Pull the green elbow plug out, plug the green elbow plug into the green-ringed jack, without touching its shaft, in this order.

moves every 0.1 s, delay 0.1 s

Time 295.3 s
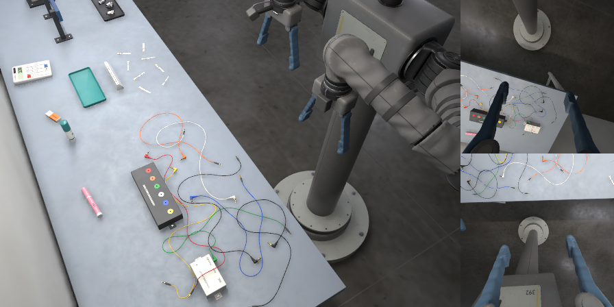C553 R533685474500600500439500579124e489641542 L559698410500600500562500421124e617657355

hold
Le503493501
Le508483502
Le513474504
Le515469506
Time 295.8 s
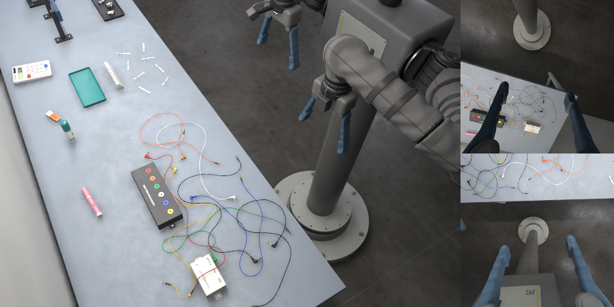C553 R533685474500600500439500579124e489641542 L559698410500600500562500421124e618655355

Le515468508
Le515467509
Le515467511
Le515466513
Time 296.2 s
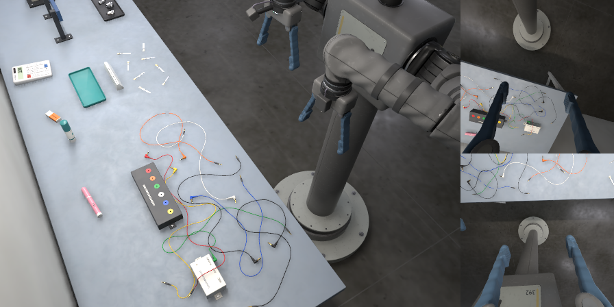C553 R533685474500600500439500579124e489641542 L559698410500600500562500421124e623644358

Le514466515
L499501499501499501460e514470514
L490506493506497504460e515491503
L480514485512493509460e519517489
